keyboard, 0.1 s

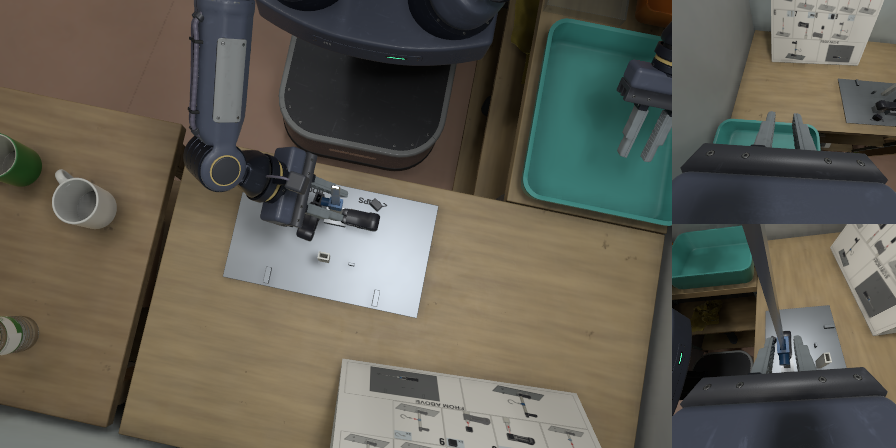R -3 938 149, 73 67 -16, -21 0 -98, 27. L 441 867 219, -16 64 -75, -98 1 21, 24. Base. Camera 1104, 0 99 12, 100 0 0

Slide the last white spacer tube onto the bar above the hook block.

R> a9 r8 w1
